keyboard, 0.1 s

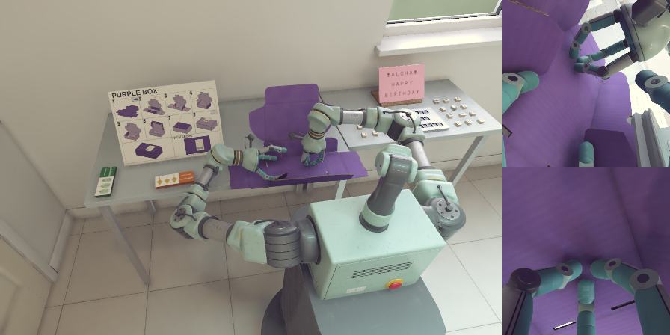R 221 906 908, -6 100 3, 74 3 67, 12, tips 0 -14 147, 12 7 146, -12 7 146. L 93 870 874, 96 26 11, 25 -97 3, 107, tips 0 63 147, 52 -30 147, -54 -31 147. Base. Camera 1724, -1 72 70, 100 2 0

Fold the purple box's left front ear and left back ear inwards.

R> z17 L> d1
